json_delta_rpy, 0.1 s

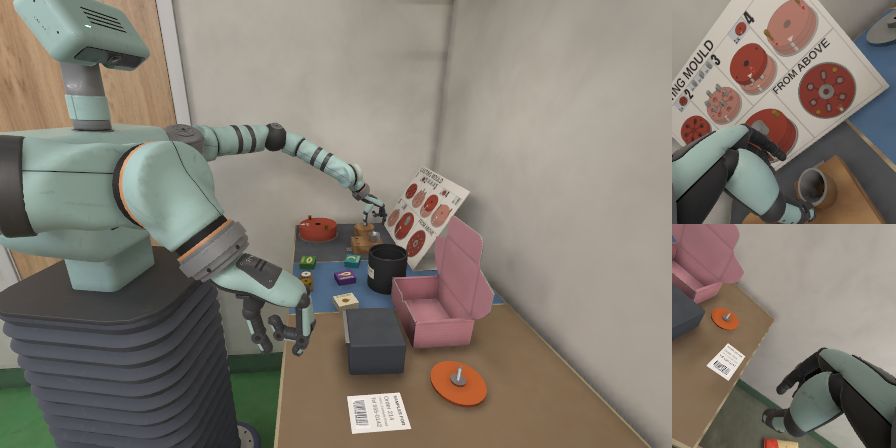R 477 -326 264, 0 0 -100, 100 1 0, 11, tips 12 23 104, 13 56 105, 5 37 62. L 586 484 106, 0 0 -100, -92 -39 0, 36, tips 12 -6 104, 12 -73 106, 5 -37 62. Base. Camera 565 -588 509, -10 93 -36, 99 11 0

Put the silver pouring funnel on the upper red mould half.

{"left": {"position": {"x": 0.3, "y": 0.7, "z": -4.3}}}
